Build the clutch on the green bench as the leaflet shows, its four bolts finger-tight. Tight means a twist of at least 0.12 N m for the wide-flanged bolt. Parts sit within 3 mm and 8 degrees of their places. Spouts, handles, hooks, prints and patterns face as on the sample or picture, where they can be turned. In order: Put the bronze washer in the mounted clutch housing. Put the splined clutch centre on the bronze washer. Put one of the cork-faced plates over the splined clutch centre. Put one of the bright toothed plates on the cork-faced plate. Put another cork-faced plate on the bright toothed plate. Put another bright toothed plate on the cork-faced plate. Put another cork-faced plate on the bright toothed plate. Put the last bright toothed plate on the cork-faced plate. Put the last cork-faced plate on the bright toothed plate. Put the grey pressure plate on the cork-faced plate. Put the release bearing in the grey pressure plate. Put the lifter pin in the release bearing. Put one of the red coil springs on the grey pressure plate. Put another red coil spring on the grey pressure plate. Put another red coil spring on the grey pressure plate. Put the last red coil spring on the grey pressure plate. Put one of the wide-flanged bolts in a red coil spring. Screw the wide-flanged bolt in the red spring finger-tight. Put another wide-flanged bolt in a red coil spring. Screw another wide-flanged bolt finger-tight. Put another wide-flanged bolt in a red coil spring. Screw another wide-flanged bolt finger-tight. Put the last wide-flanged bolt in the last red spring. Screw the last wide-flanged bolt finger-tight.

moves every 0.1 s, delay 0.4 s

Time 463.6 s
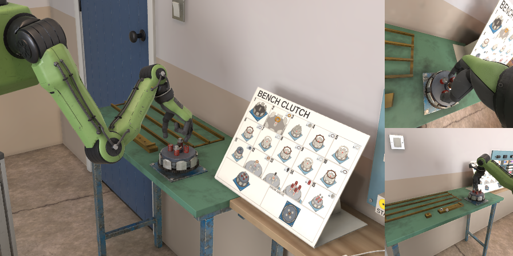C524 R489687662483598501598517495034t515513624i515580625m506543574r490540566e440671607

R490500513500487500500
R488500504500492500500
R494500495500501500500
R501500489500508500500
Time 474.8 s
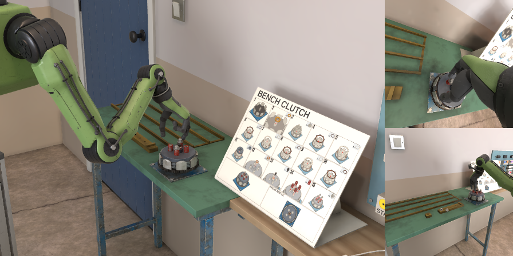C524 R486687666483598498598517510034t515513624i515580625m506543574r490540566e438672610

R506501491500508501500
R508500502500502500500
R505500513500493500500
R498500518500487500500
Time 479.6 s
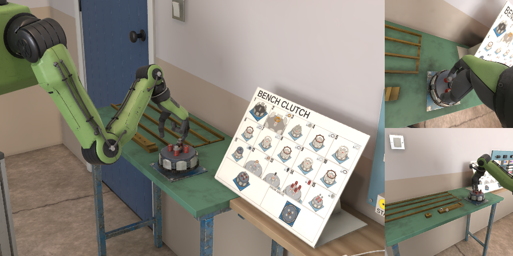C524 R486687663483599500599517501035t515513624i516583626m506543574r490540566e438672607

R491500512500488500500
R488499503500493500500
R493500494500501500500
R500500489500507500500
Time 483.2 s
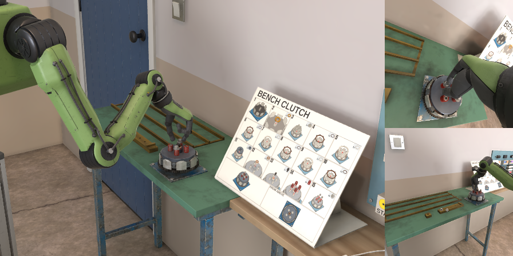C524 R491688663495600499598505517009t515530624i515564625m506543574r490540566e437672602

R501502500501498498500
R500503500
hold
hold
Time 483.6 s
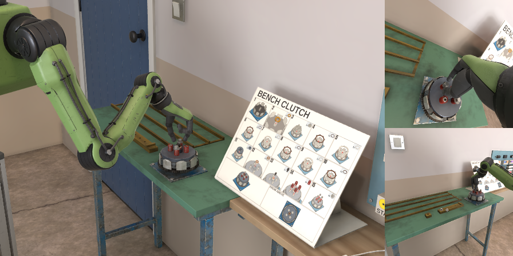C524 R492689663499600500597501522011t515529625i515565626m506543574r490540566e436672600

hold
Rt500505500i501494500
hold
Rt500505500i501493500
Rt500505500i500497500
Rt500501499i500497499
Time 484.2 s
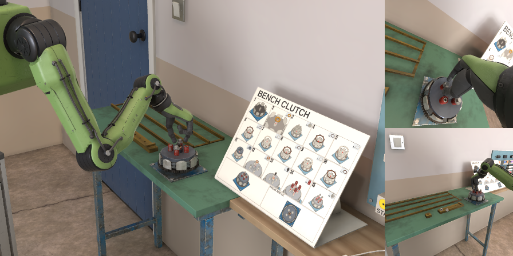C524 R492689663500600500597500523011t515529625i515565626m506543574r490540566e435672598

Rt500506498i501491497r500500499
Rt500507498i501490497m500500498r500500498
Rt500508498m500500497r500500497
Rt501509497i502490497m500500497r500500497
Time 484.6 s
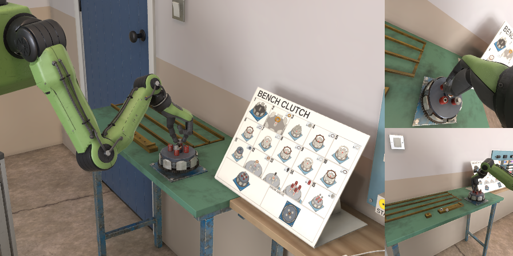C524 R492689663500600501597500523003t515534625i516560626m506543574r490540566e435672598

Rt501510497i502489496m500500497r500500497
Rt501511497i502487496m500500497r500500497
Rt502512496i502486495m500500497
Rt502513496i502486495m500500497r500501498
Rt502514495i503484494m500500497r500501498
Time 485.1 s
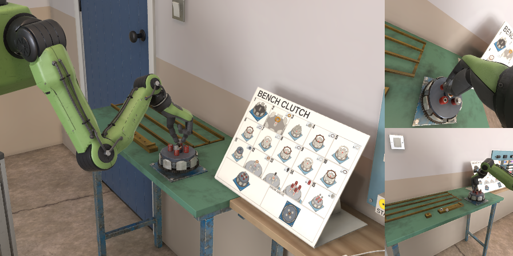C524 R492689663500600501597500523001t515535624i516559626m507544571r490540562e436672598

Rt502515495m500500497r500501498
Rt502516494i503482493r500501498
Rm500501498
hold
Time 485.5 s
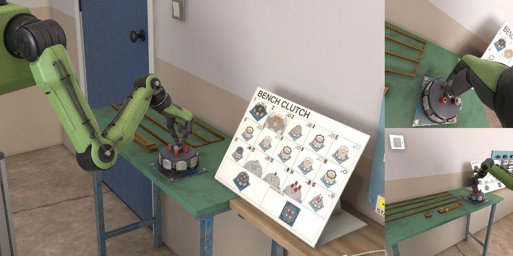C524 R492689663500600501597499523001t515535624i516558626m507544567r490541559e436672598

Rt503514495i503485494m500501498r500501499
Rt503508498i502490497
Rt502507498i501492497
Rt502509498i501490497
Rt502511497i502488496
Rt501509497i502491497m500500501r500500501
Rt500496500i500504500m500500502r500499502
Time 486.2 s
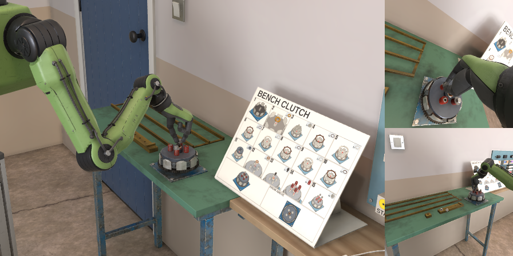C524 R492689663500600501597499523002t515535624i516558626m507545563r490543556e436672598

Rt499495500i501505500m500500503r500499503
Rt495497500i505503500
Rt491501500i509499500m500500502r500500502
Rt490505500i510495500m500500502
Rt494506500i506494500r500500501
Rt501509499i499491498m500500502r500500501
Rt509513498i494486496
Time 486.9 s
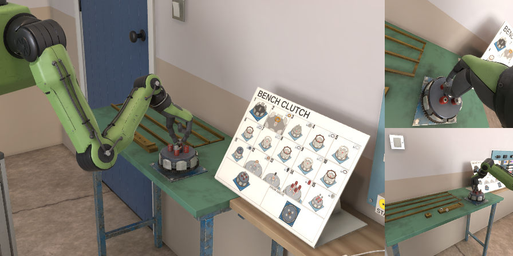C524 R492689663500600500597500523007t513531624i518562626m507545565r490542559e435672598

Rt512515496i493484494r500500501
Rt514509498i495489496
Rt514510498
Rt513512496r500500501
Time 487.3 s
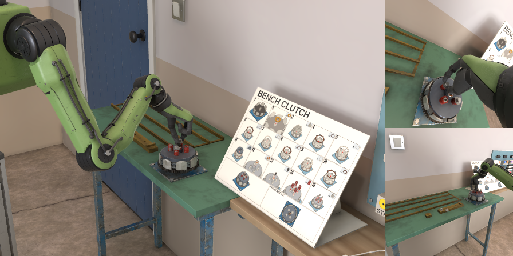C524 R492689663500600500597500523000t505538624i527556625m507545568r490542560e435672598

Rt511514495i497487494m500500501
Rt511515494i497486494
Rt511516493i498485493
Rt510517493i499484493
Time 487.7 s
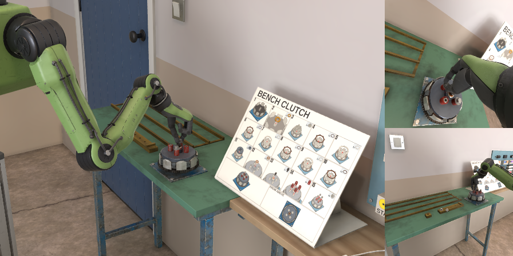C524 R492689663500600501597499523000t510537625i522555626m507545568r490542561e436672598

Rt509518493
hold
Rt503498500i497503500
Rt503495500i497506500
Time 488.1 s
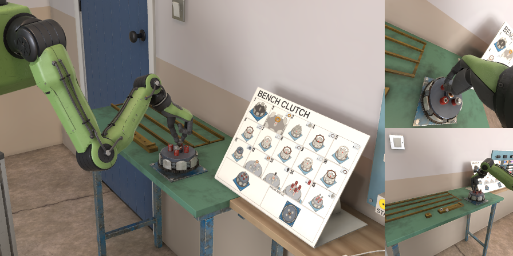C524 R492689664500600501597499524000t512536624i520556626m507545569r490542562e436672598

Rt502495500i498506500
Rt497497500i502503500
Rt492500500i508500500
Rt489504500i511496500
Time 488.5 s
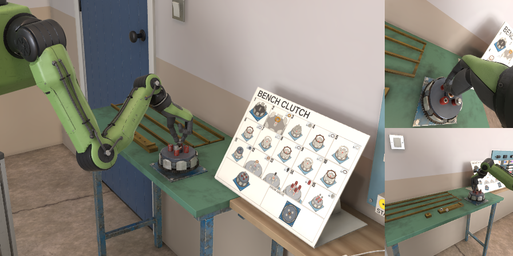C524 R492689664501600501597499524001t514535624i517557626m507545569r490542562e436672598

Rt490506500i509494500
Rt497508499i503493499
Rt506512498i496488497
Rt512515497i493484495
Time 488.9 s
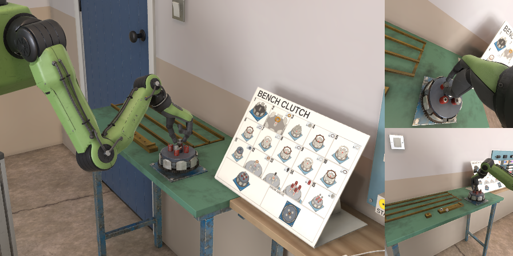C524 R492690663500600500597500523008t512531624i519562626m507545569r490542562e435672598

Rt515509498i495489496
Rt514509498
Rt514510497
Rt513512496i496488495
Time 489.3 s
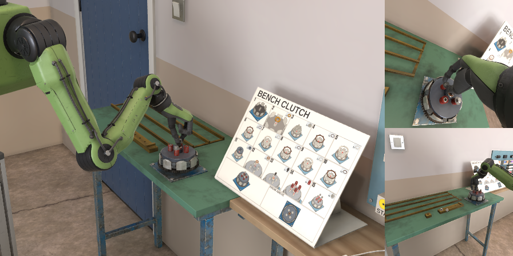C524 R492689663500600500597500523000t505540624i526554625m507545569r490542562e435672598

Rt513513495i496487494
Rt513514494
Rt513515494i497485493
Rt513516493
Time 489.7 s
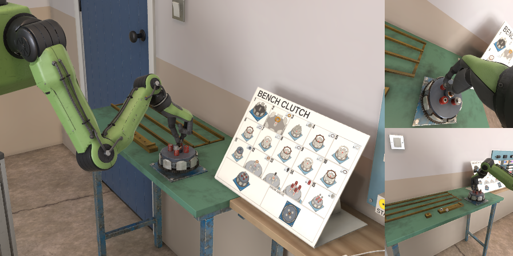C524 R492689663500600501597499523000t508539624i524554625m507545569r490542562e435672598

hold
Rt506499500i499503500
Rt506496500i499505500
Rt505495500i499507500
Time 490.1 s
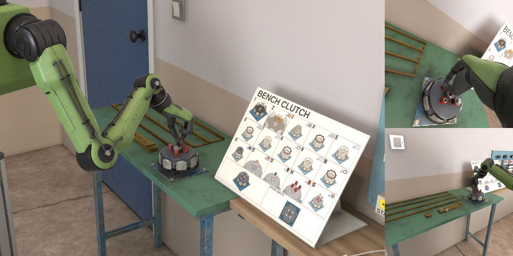C524 R492689664501600501597499524000t509537624i520555626m507545569r490542562e435672598

Rt500496500i501504500
Rt494499500i506501500
Rt490503500i510497500
Rt489506500i510494500
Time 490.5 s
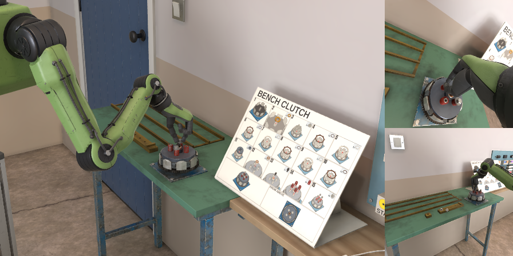C524 R492689664500600501597499524004t514534624i516559626m507545569r490542562e435672598

Rt494507500i506493500
Rt503510499i499490498
Rt511514498i494485496
Rt513515497i493484494
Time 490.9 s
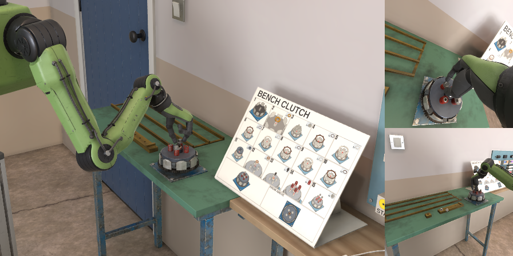C524 R492690663500600500597500523007t510531624i522562626m507545569r490542562e435672598

Rt514509498i495489496
Rt513510497
Rt512512496i497489495
Rt511514495i497488494
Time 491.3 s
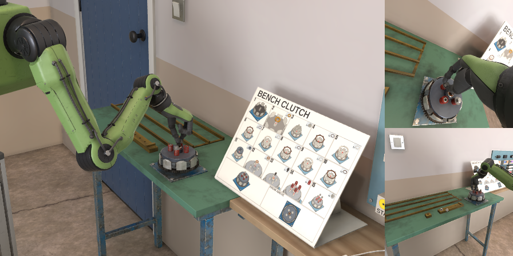C524 R492689663500600500597500523000t506539624i526553625m507545569r490542562e435672598

Rt510515494i496487493
Rt510516493i496486493
Rt510517493
Rt510518493i500484494
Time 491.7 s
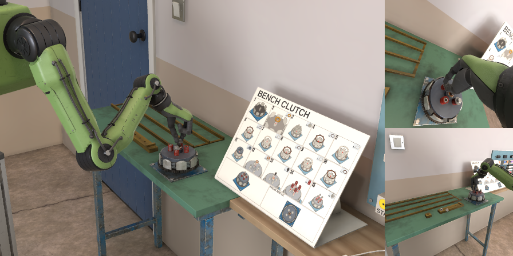C524 R492689664500600501597499524000t511537625i523554626m507545569r490542562e435672598

hold
Rt504498500i499504501
Rt504495500i499507500
Rt503495500
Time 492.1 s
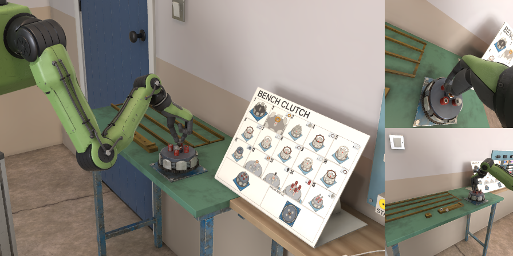C524 R492689664501600501597499524000t511536624i517556625m507545569r490542562e435672598

Rt497497500i504503500
Rt491501500i508499500
Rt489505500i511496500
Rt492507500i508494500
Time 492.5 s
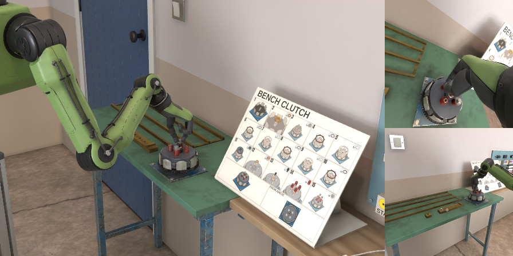C524 R492689663500600501597499524004t515533624i516560626m507545569r490542562e435672598

Rt499509499i502492499
Rt508513498i496487497
Rt512515496i493484494
Rt514509498i494488496
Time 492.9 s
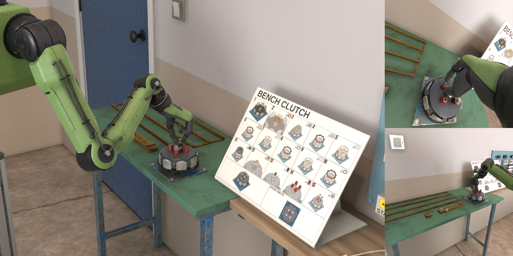C524 R492690663500600500597500523006t507532624i524561626m507545569r490542562e435672598

Rt514509498
Rt513511497i497489496
Rt510513495i497489494
Rt510515494i497488494
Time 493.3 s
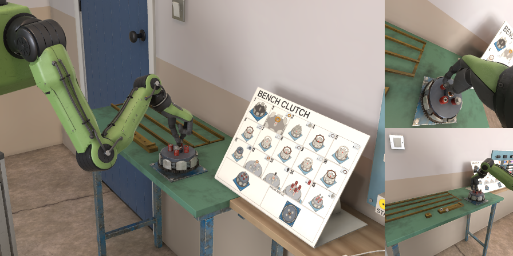C524 R492689663500600501597500523000t507540624i525553625m507545569r490542562e435672598

Rt509516493i497487493
Rt509517493
hold
hold
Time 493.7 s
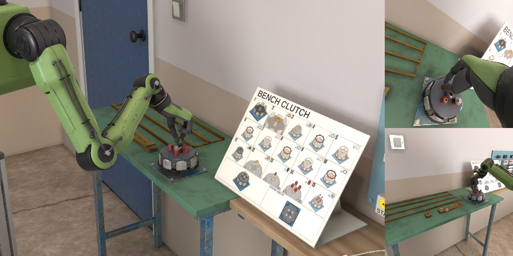C524 R492689664500600501597499524000t512537625i522554626m507545569r490542562e435673598

Rt495510495
Rt494501499i499497499
Rt494491501i498507501
Rt494488502i498510502
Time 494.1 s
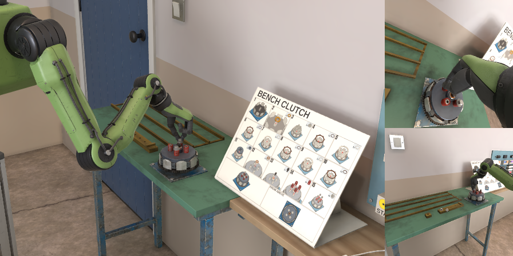C524 R492689665501600501597499524000t522542623i518553624m507545569r490542562e435673599

hold
Rt497496500
R500500501i500501500
hold
Rm500500501
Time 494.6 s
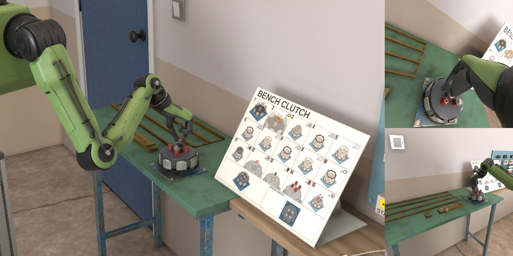C524 R492689664500600501597499523003t518534624i516560625m507545569r490542562e435672598

R500500500t500500501i499501500m500499504r500498503
Rr500498504
Rt500502501i500494500m499499503
Rt500505500i501493499
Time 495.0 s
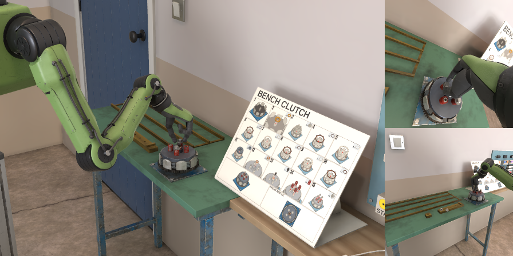C524 R492689663500600500597500523009t515530624i516563626m507545569r490542562e435672598

Rt500506500i501492499
Rt500506500i500498499
Rt500503499i501495499
Rt501509496i502488496m500500498r500500498
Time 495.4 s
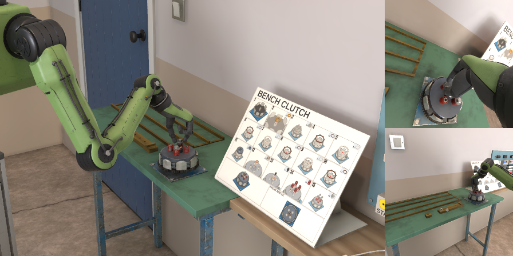C524 R492690663500600501597500523008t515531625i515562626m506544573r490540566e435672598

Rt501515494i503482493m500500497r500500497
Rt502517494i503481493m500500497r500500497
Rm500500497r500500497
Ri503483493m501500497r500500497
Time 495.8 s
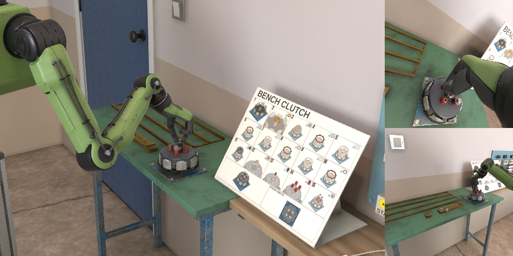C524 R492689663500600501597500523002t515534625i516559626m506544574r490540566e436672598

Rm501500497r500500497
Rm500500497r500500497
hold
Rm500500497r500501497
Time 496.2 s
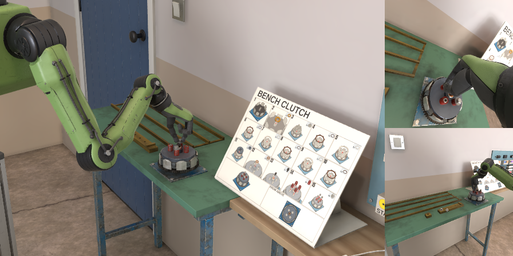C524 R492689663500600501597499524000t515535624i516557626m506544570r490540562e436672598

hold
Rm500500497
Rm500501498r500501499
hold
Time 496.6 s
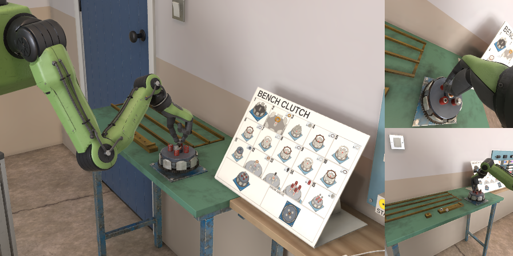C524 R492689663500600501597499523000t515535624i517557626m506544567r490540559e436672598

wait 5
Rt501511496i501490496m500500501r500500501
Rt500497500i501503500m500500502r500499502
Rt499495500i502504500m500500503r500499503
Rt495497500i504503500
R500500500t491501500i507499500m500500502r500500502
Rt490505500i509495500m500500502
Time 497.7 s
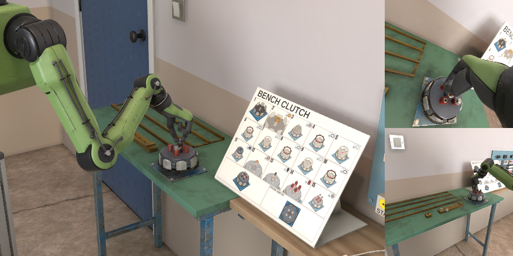C524 R492689663500600501597499523001t515535624i517557625m507545563r490542556e436672598

Rt494506500i506494500r500500502
Rt501508500i500492499m500500502
Rt509512498i494487496
Rt514515497i493484494
